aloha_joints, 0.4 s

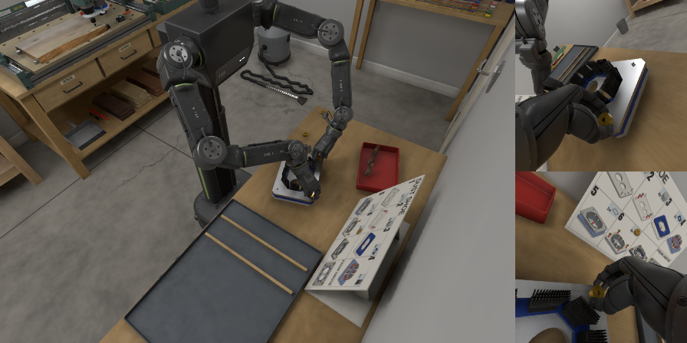R joints 51 29 -83 86 18 -69 86, 554 -121 903, 0 0 -100, 97 -25 0, 19, tips 12 23 105, 20 54 105, 4 54 106, -8 35 48, -18 34 43. L joints 86 15 -142 70 -7 33 72, 490 60 902, 0 0 -100, 21 98 0, 19, tips 13 -23 104, 21 -55 105, 6 -55 105, -9 -36 47, -18 -35 42. Torso joints 883. Base. Camera 831 -752 1873, -40 48 -78, 80 59 -5
[1.499, 0.268, -2.478, 1.218, -0.121, 0.576, 1.257, 0.24, 0.013, -0.023, 0.104, 0.021, -0.055, 0.105, 0.006, -0.055, 0.105, -0.009, -0.036, 0.047, -0.018, -0.035, 0.042, 0.887, 0.511, -1.450, 1.508, 0.307, -1.202, 1.507, 0.23, 0.012, 0.023, 0.105, 0.020, 0.054, 0.105, 0.004, 0.054, 0.106, -0.008, 0.035, 0.048, -0.018, 0.034, 0.043, 0.883, 0.000, 0.000, 0.000]

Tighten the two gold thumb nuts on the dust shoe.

[1.556, 0.335, -2.468, 1.383, -0.159, 0.371, 1.456, 0.32, 0.012, -0.020, 0.104, 0.021, -0.059, 0.106, 0.006, -0.060, 0.106, -0.009, -0.036, 0.047, -0.018, -0.034, 0.043, 0.928, 0.585, -1.477, 1.577, 0.373, -1.068, 1.328, 0.34, 0.012, 0.018, 0.105, 0.020, 0.059, 0.105, 0.004, 0.060, 0.106, -0.008, 0.034, 0.049, -0.019, 0.034, 0.044, 0.884, 0.000, 0.000, 0.000]
